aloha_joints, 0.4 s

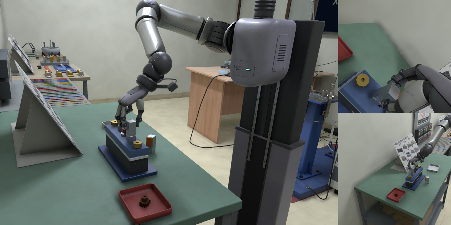R joints 115 42 46 122 49 59 -76, 485 -108 147, 1 1 -100, 99 -16 0, 25, tips 11 20 105, 20 57 106, 6 58 106, -8 36 46. Torso joints 826. Base. Camera 886 547 436, -61 -73 -31, -78 63 5
[2.010, 0.741, 0.801, 2.122, 0.858, 1.030, -1.329, 0.30, 0.011, 0.020, 0.105, 0.020, 0.057, 0.106, 0.006, 0.058, 0.106, -0.008, 0.036, 0.046, 0.826, 0.000, 0.000, 0.000]

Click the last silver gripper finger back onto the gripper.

[2.010, 0.743, 0.799, 2.122, 0.858, 1.029, -1.331, 0.51, 0.012, 0.012, 0.105, 0.020, 0.066, 0.106, 0.005, 0.066, 0.106, -0.008, 0.034, 0.055, 0.826, 0.000, 0.000, 0.000]
